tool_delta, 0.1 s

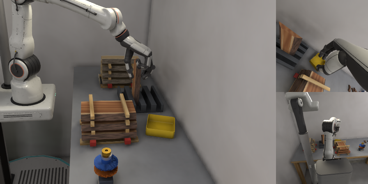R 36 486 1177, 3 100 -7, 98 -2 19, 36, tips 21 38 177, 34 95 178, 9 95 178, -14 57 94, -30 56 84. Base. Camera 741, 3 44 90, 100 -8 0

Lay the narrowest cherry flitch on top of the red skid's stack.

R547515479495501501499t500500500i500500500m500500500r500500499l500500500 B500500500
